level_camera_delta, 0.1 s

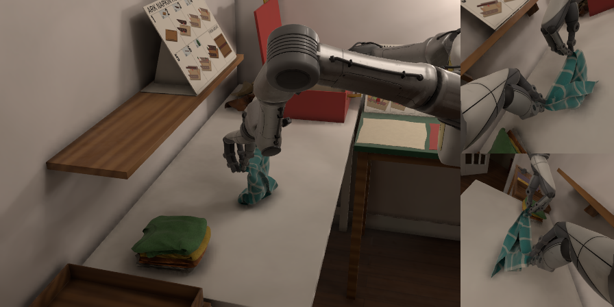R 62 714 1511, -4 100 -4, -70 -5 -71, 0, tips 18 46 134, 26 57 134, 7 55 137, -11 51 132. L 5 711 1337, -4 100 4, 60 6 -80, 0, tips 17 -44 134, 27 -55 136, 6 -52 135, -11 -51 131. Base. Camera 888, -2 45 89, 100 4 0

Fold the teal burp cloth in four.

R516473495500500499500t505539477i494480490m498484491r500501500 L517475494500506499500t506459477i491525487m500512493r500499500 B500500500
